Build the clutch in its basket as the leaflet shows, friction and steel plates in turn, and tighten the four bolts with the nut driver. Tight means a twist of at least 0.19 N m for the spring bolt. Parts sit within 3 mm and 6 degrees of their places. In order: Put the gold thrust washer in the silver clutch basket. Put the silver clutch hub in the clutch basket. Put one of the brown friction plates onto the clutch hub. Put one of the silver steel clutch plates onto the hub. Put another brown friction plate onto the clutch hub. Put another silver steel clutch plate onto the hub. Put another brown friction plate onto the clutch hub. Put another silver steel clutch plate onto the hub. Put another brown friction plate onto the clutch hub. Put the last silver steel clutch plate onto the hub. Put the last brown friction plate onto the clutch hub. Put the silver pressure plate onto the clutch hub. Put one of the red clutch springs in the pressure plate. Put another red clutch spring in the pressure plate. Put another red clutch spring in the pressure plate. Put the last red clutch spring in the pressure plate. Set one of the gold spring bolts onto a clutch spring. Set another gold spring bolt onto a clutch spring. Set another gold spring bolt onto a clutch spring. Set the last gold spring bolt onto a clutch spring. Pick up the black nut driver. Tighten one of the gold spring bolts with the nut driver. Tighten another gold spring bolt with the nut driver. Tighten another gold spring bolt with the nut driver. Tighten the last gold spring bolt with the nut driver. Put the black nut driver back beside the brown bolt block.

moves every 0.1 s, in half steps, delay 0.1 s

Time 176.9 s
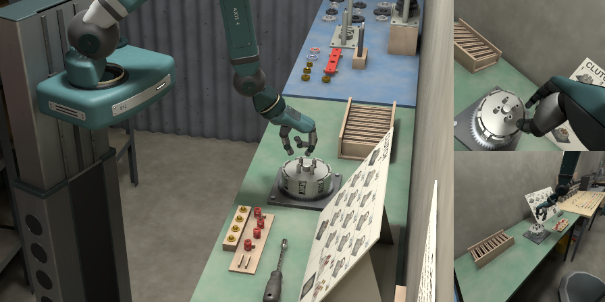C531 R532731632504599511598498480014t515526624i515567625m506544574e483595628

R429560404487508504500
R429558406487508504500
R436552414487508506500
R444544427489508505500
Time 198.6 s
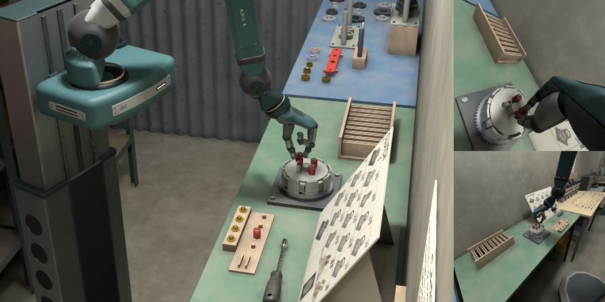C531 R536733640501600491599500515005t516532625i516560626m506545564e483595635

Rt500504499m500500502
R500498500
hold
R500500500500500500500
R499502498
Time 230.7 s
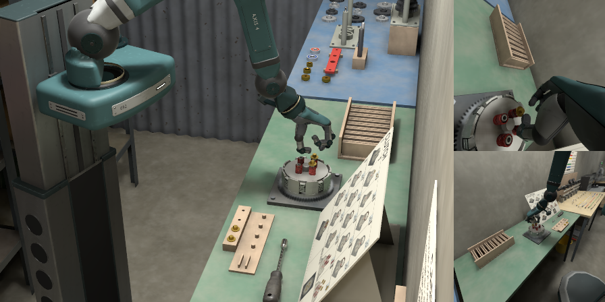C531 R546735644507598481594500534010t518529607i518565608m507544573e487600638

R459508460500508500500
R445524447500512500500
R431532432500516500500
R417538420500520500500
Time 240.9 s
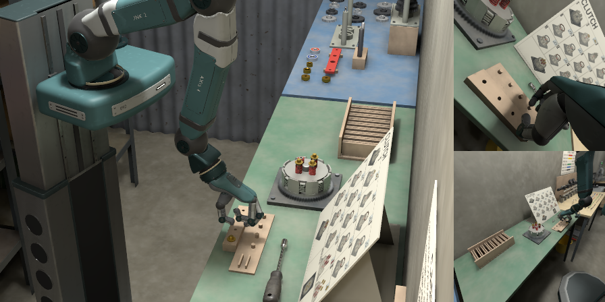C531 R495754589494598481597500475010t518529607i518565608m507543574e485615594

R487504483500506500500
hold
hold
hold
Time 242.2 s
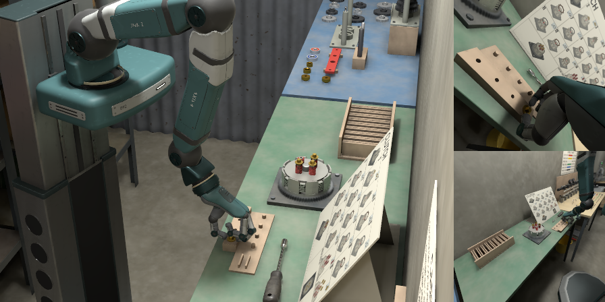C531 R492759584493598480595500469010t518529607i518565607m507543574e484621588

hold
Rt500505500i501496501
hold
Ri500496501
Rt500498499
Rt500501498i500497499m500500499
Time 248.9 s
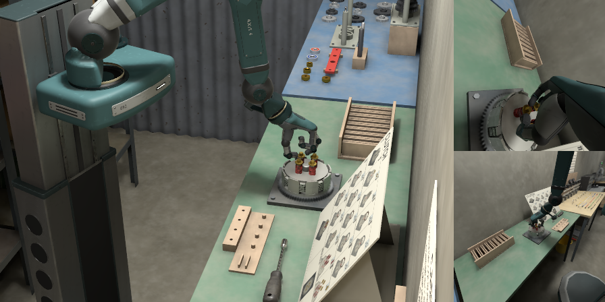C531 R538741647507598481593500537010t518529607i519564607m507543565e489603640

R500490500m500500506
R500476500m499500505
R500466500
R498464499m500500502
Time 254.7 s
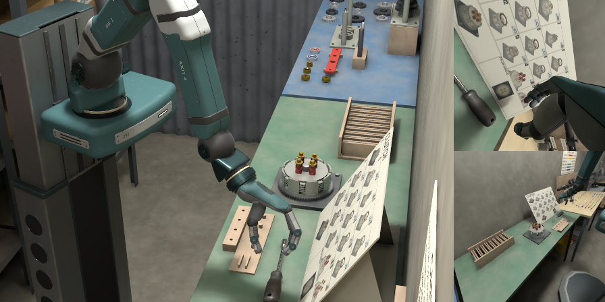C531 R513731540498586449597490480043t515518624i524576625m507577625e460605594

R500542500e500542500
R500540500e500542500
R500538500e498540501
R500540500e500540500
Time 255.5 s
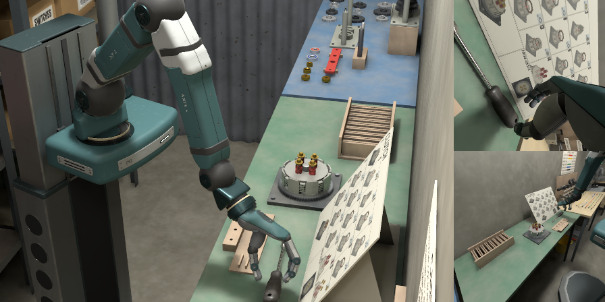C531 R513748540498586449597490480043t515518624i524576625m507577625e459622594

R500510500
hold
hold
hold
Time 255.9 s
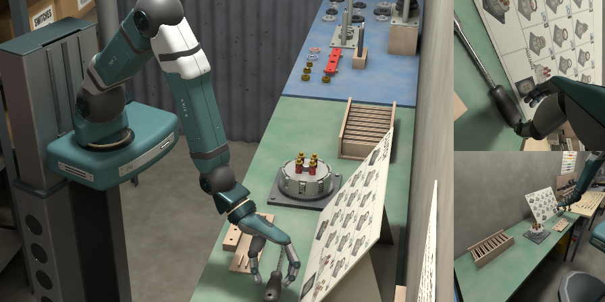C531 R513750540498586449597490480043t515518624i524576625m507577625e459625595

hold
R500508500506500507500
R499518498514500513500
R501524498514500513500
R501526498509500508500
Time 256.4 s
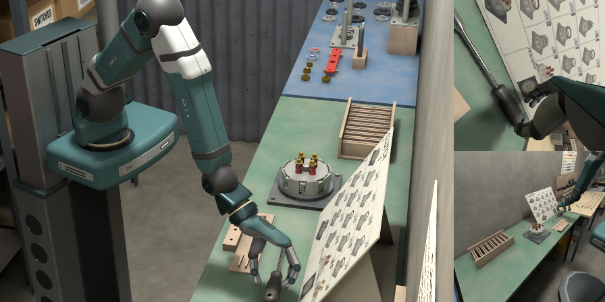C531 R513752540494588453598495479043t515518624i524576625m507577625e459626594

R500526500
R500526500502500501500
R500516500
R500506500
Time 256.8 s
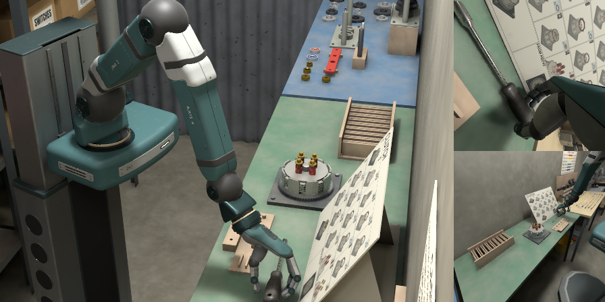C531 R513757540490589456598500479043t515518624i524576625m507577625e461629592

hold
hold
hold
Rt500504500i500495500m500495500
hold
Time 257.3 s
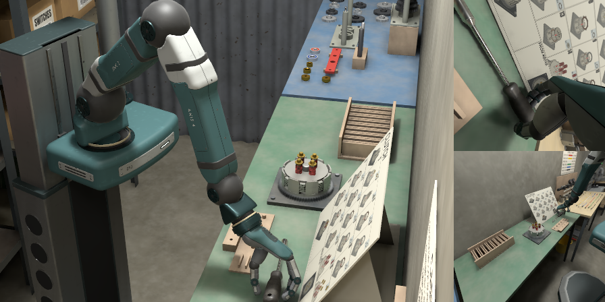C531 R513758540490589456598500479043t515518624i524576625m507576625e462629591

Rt500504500m500495500
Rt500504500i500496500m500495500
Ri500501500m500495500
Rt499503500m500495500
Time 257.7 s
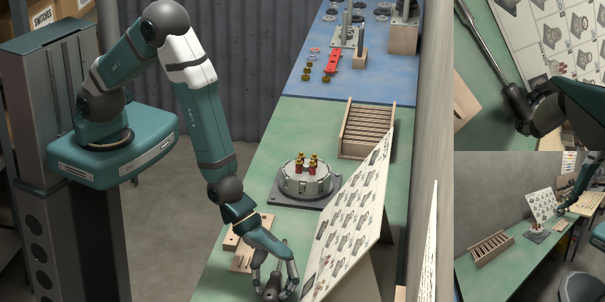C531 R513758540490589456598500479032t516523624i524571625m507570625e462629591

Rt500499500i500499500m500499500
Rt500505499i500495500m500498499
Rt501512498i499492499m500495498
Rt501516496i499492498m499493497
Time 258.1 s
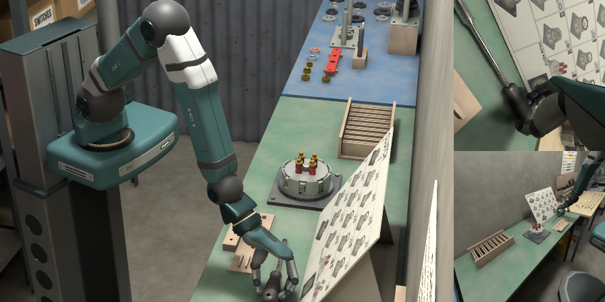C531 R513758540490589456598500479030t515524624i524569625m507568625e462629591

R500498500m499493497
R500496500t501516496i499491498m499491497
R500484500
R500470500498498499500
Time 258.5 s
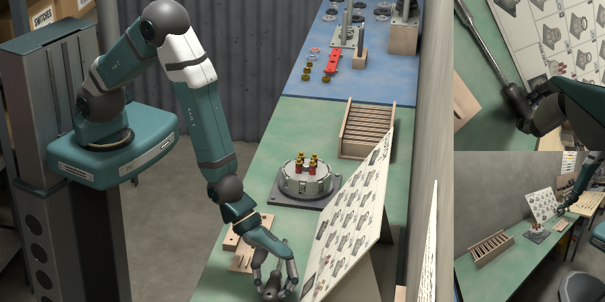C531 R513757540490589456598500479027t515525624i523569625m506567625e461628592

R498454499489494497500
R496446499476486496500
R496436499459478495500
R496426499442472494500
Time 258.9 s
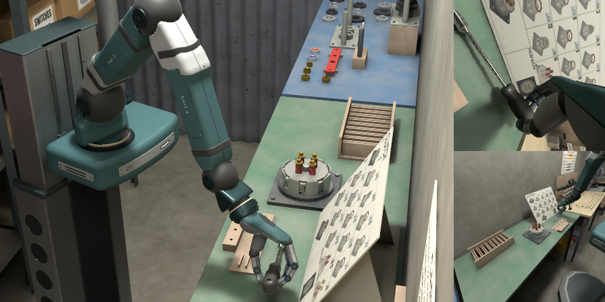C531 R513747540496584445599496486027t515525624i523568625m506567625e458624595

R496416499429470493500
R493410498424474495500
R495410495420480496500
R496410493418486497500
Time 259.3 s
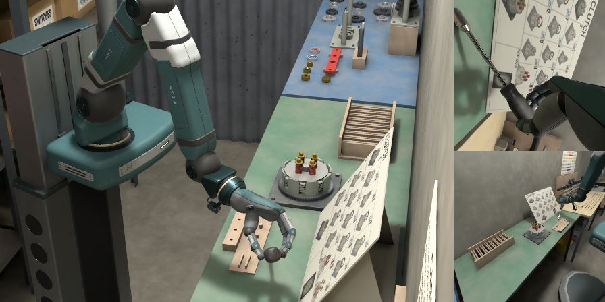C531 R512728538514547413599490510027t515525624i523568625m506567625e454620599

R497414490416492499500
R497414490416498499500
R497424490427504498500
R500438492441506498500
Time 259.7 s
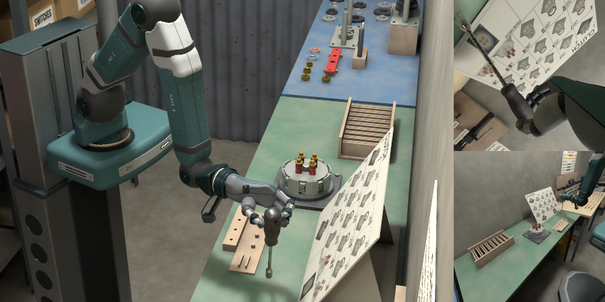C531 R512708536519491402598497519027t515525624i523568625m506567625e457623597

R500462492454508499500
R500490494466506497500
R501520496479504498500
R499544498
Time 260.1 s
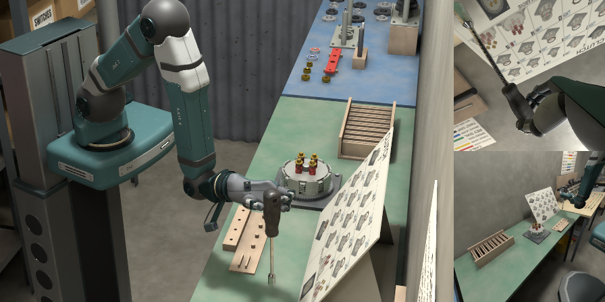C531 R512702535514461409599500515027t515525624i523568625m506567625e464631591

R500552500
R500550500498500501500
R500534500
R500516500500500500500
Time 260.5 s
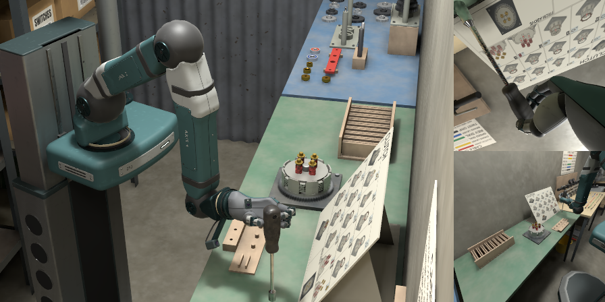C531 R512710535513459410599500515027t515525624i523568625m506567625e468638587

hold
hold
R498508501502500501500
R498518501503500503500
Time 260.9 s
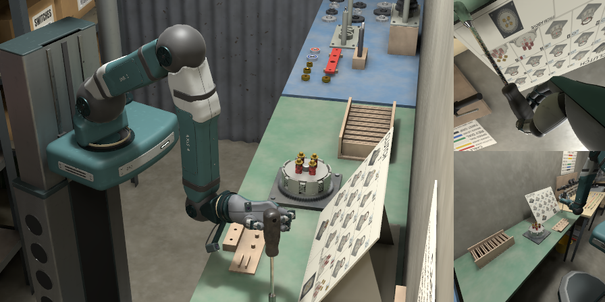C531 R512712535513460410599500515027t515525624i523568625m506567625e469640586

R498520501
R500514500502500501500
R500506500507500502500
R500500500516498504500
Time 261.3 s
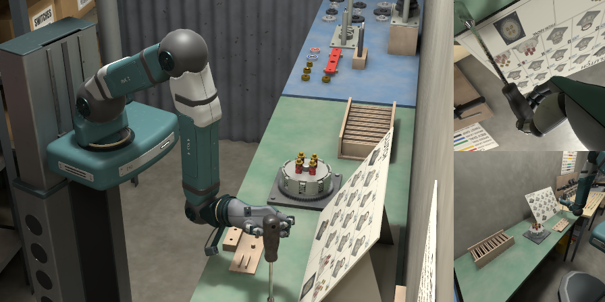C531 R512715535514463408599502515027t515525624i523568625m506567625e470642585

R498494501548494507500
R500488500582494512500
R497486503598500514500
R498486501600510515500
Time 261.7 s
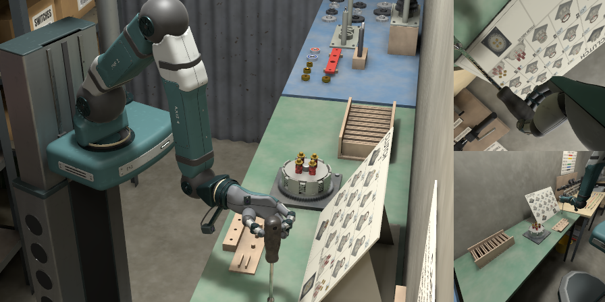C531 R512715535518501402598501518027t514525624i523567625m505567625e461628593

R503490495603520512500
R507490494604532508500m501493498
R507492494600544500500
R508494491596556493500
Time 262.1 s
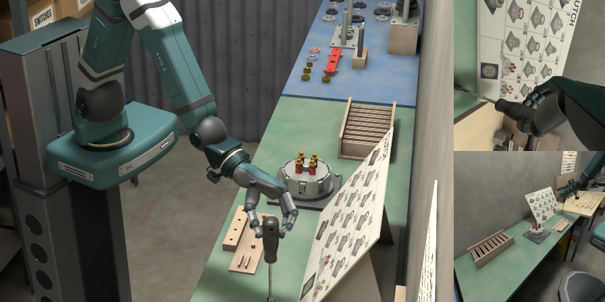C531 R512715534501567426600500501026t514525624i523567625m506567624e442611610

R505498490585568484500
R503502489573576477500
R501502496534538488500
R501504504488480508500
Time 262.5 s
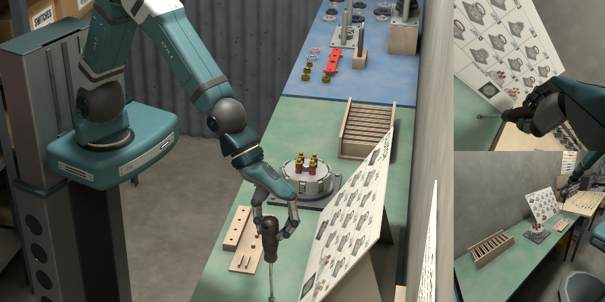C531 R512714534487596476590501455025t515526624i523565625m507567624e442612608

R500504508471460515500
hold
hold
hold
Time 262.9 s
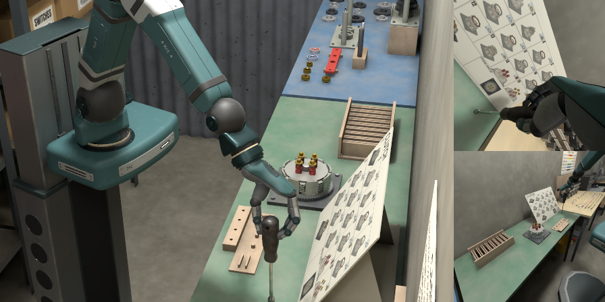C531 R512714534487592462596502471025t515526624i523565625m507567625e441611609

R501484502
R501468504500498500500t502524492i499492497m499488496
R504458515500496500500t503530489i499489496m499485494
R509462533500492500500t503531489i499487496m499483494
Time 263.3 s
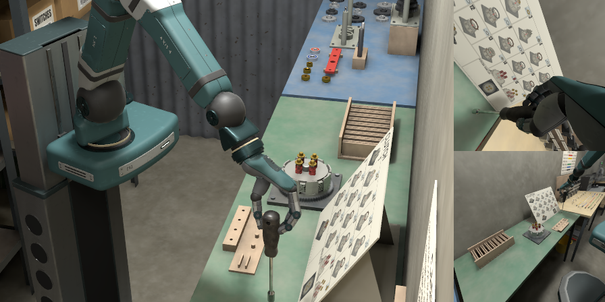C531 R513709535487591462596502472024t516527624i523565624m506567625e439610612

R518472555500488500500
R524480576500484500500i498487496
R531480599500480500500
R537476616500476500500
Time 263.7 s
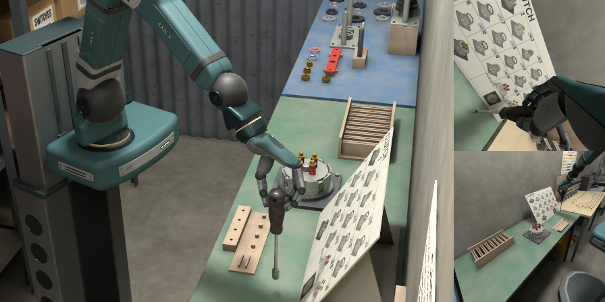C531 R516705547491591460598502481024t516528624i524565625m506567626e436608617

R540476626502472499500
R541476630502470499500
R541476630502470499500
R542476632502470499500
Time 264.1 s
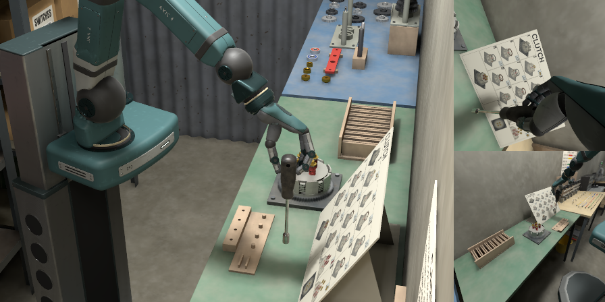C531 R524700572499591459600502501024t516528624i524565625m506567626e429605626

R542476632502468499500
R542476632502468499500
R542476633502468499500
R542476633502468499500
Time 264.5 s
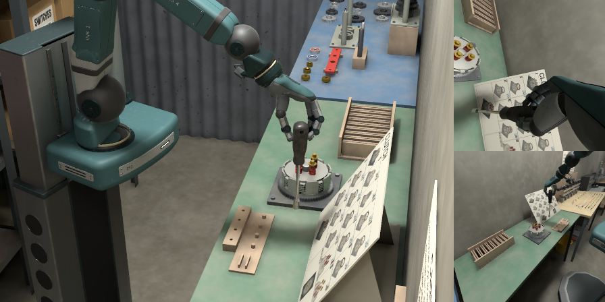C531 R532694601509591460597502526024t516528624i524565625m506567626e424604631

R542476633502468499500
R541476630502470499500
R536480619502472499500
R529482602502478499500
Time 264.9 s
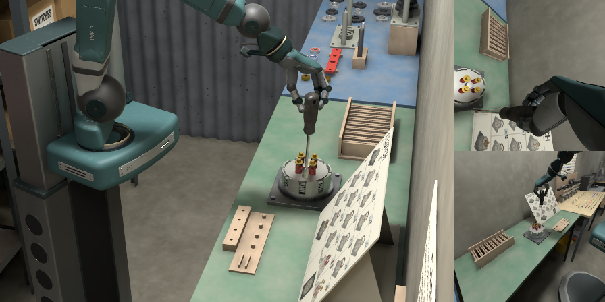C531 R539690624516591462590502544024t516528624i524565625m506567626e425605632

R522486577502484499500
R515490554502488499500
R509496531
hold
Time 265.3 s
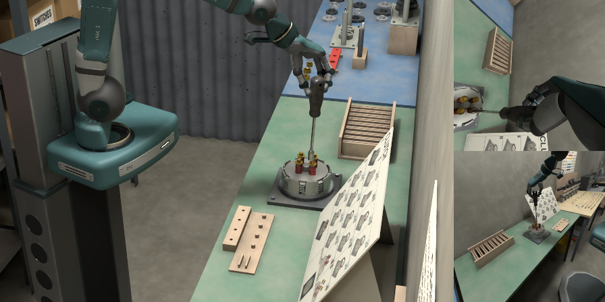C531 R543687637520591464585502553024t516528624i524565625m506567626e428605633

hold
hold
hold
R499498502498496499500t501530488m499482492
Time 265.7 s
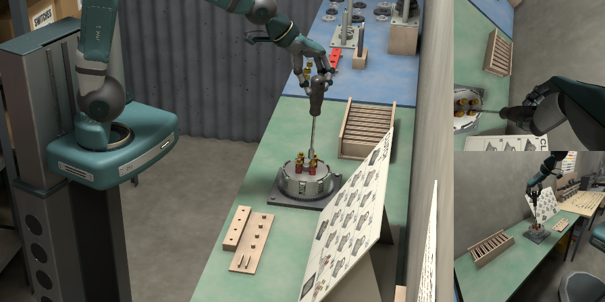C531 R543688638520591465585502553024t516528624i524565625m506567626e428605633

R497498505495492497500
R495498505493490496500
R495500504493490496500
R497500503495494495500
